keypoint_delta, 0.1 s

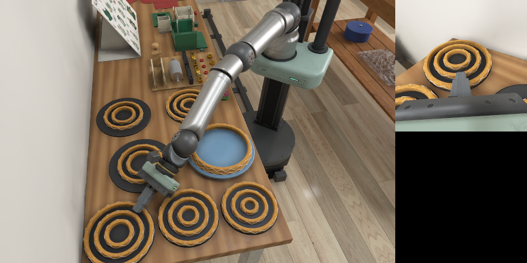R -169 775 404, -58 47 -67, -75 0 66, 0. Camera 1621, 0 75 67, 100 0 0

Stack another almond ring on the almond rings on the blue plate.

R500496503504511504504511504
